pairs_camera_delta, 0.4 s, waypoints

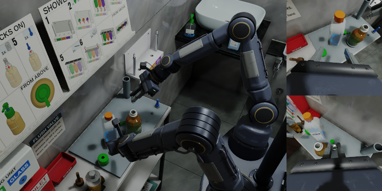R -42 5 1302, -70 62 36, -25 -69 68, 18. L -105 181 1164, -30 5 95, 91 -30 30, 70. Base. Camera 1098, 1 -71 -70

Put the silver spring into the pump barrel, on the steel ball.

R: position x=+25 y=+4 z=-36 rotation rx=-0.4 ry=-8.9 rz=-9.3 grip=-2 | L: position x=+0 y=+0 z=+0 grip=+1 | base forward=+0 left=+0 turn_left=+0.0
